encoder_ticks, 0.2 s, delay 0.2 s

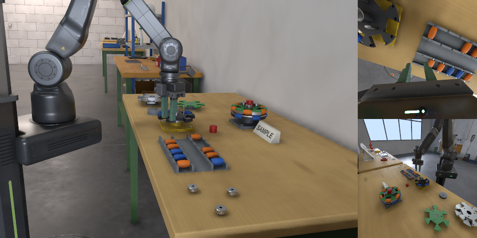R joints 49 35 105 0 41 -36, 272 -347 93, 0 0 -100, -24 -97 0, 34. Torso joints 480. Base. Camera -584 -1010 388, 78 56 -27, 59 -80 3
2609,2442,3239,2050,2510,1640,34,480,0,0,2048

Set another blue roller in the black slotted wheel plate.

2756,2502,3170,2049,2519,1694,34,480,0,0,2048
